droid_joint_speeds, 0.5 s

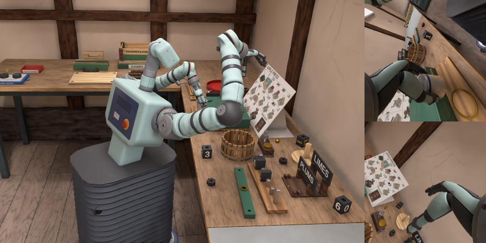R joints -4 118 81 106 130 -113 83, 440 -319 1224, 34 -3 -94, 94 -8 34, 81, tips 13 -10 103, 18 89 104, 3 90 105. L joints 69 48 -25 118 118 -100 -8, 490 72 899, 33 -9 -94, 26 97 0, 48, tips 12 -5 105, 18 -65 105, 3 -67 105. Torso joints 117. Base. Camera -584 -1265 1689, 51 72 -47, 82 -57 3

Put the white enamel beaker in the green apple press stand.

[0.00, 0.00, 0.00, 0.00, 0.00, 0.00, 0.00, 0.00, 0.000, 0.000, 0.000, 0.000, 0.000, 0.000, 0.000, 0.000, 0.000, 0.00, 0.00, 0.00, 0.00, 0.00, 0.00, 0.00, 0.59, 0.000, 0.000, 0.000, 0.000, 0.000, 0.000, 0.000, 0.000, 0.000, 0.000, 0.058, 0.074, 0.000]
